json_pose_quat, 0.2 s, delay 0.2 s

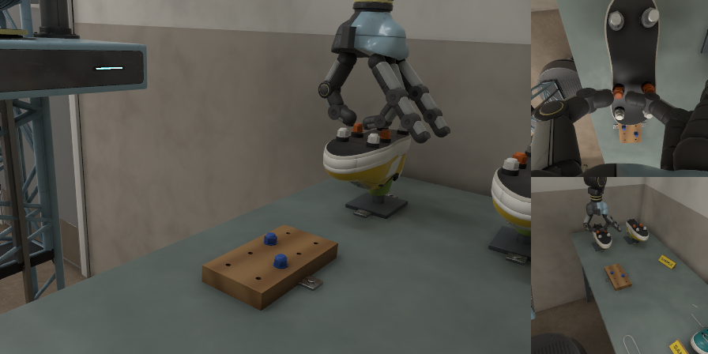R 548 346 955, 0 0 -100, 98 -19 0, 15, tips 0 -21 158, 30 125 157, 0 18 160, -30 122 159. Camera 819 -349 1083, -52 80 -30, 83 55 6
{"arm": {"position": [0.548, 0.346, 0.955], "rotation": [0.001, 0.772, 0.636, 0.001], "gripper": 0.015, "thumb": [0.000, -0.021, 0.158], "index": [0.030, 0.125, 0.157], "middle": [0.000, 0.018, 0.160], "ring": [-0.030, 0.122, 0.159]}}

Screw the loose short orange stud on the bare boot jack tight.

{"arm": {"position": [0.548, 0.347, 0.953], "rotation": [-0.001, 0.596, 0.803, 0.004], "ring": [-0.030, 0.125, 0.156]}}
